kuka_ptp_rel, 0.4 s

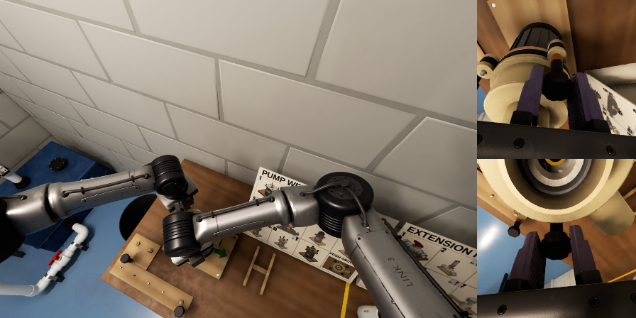R joints 69 1 -100 100 68 -84 73, 348 113 242, 0 0 -100, 49 -87 0, 28. L joints 71 38 -95 102 72 -77 -72, 487 162 241, 0 0 -100, 66 -75 0, 29. Torso joints 520. Base. Camera 230 -1 876, 54 -1 -84, -2 -100 0

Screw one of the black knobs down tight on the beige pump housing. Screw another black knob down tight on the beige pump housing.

R: PTP_REL {A1 -6.36, A2 0.66, A3 6.18, A4 -0.09, A5 -5.23, A6 -6.40, A7 44.85}
R: GRIP(19.4)
L: PTP_REL {A1 3.31, A2 -0.35, A3 -4.75, A4 0.02, A5 1.46, A6 3.28, A7 -46.77}
L: GRIP(19.5)
SET_torso({t1 1.2})
